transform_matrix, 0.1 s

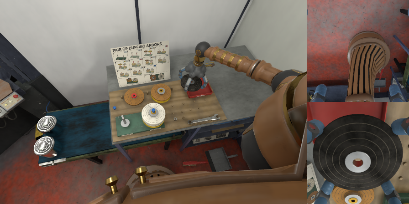R 641 -467 140, -1 1 -100, -64 77 1, 143, tips 0 -83 179, 82 -1 179, 0 80 179, -80 -1 179. L -32 667 360, 0 0 -100, 82 58 0, 195, tips 0 110 179, 110 0 179, 0 -110 179, -110 0 179. Base. Head -17 60. Camera 99 -19 989, 47 -15 -87, -29 -96 0
right matrix: -0.769 -0.639 -0.010 0.641 -0.640 0.769 0.006 -0.467 0.004 0.011 -1.000 0.140; gripper: 0.143; thumb: 0.000 -0.083 0.179; index: 0.082 -0.001 0.179; middle: 0.000 0.080 0.179; ring: -0.080 -0.001 0.179
left matrix: -0.576 0.817 -0.002 -0.032 0.817 0.576 0.000 0.667 0.001 -0.002 -1.000 0.360; gripper: 0.195; thumb: 0.000 0.110 0.179; index: 0.110 0.000 0.179; middle: 0.000 -0.110 0.179; ring: -0.110 0.000 0.179
base: 0.000 0.000 0.000
head: -0.298 1.050

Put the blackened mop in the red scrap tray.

right matrix: -0.770 -0.638 -0.002 0.653 -0.638 0.770 -0.001 -0.513 0.002 0.000 -1.000 0.125; gripper: 0.128; thumb: 0.000 -0.063 0.179; index: 0.045 0.003 0.175; middle: 0.000 0.044 0.175; ring: -0.043 0.001 0.174
left matrix: -0.576 0.817 -0.002 -0.032 0.817 0.576 -0.001 0.667 0.000 -0.002 -1.000 0.360
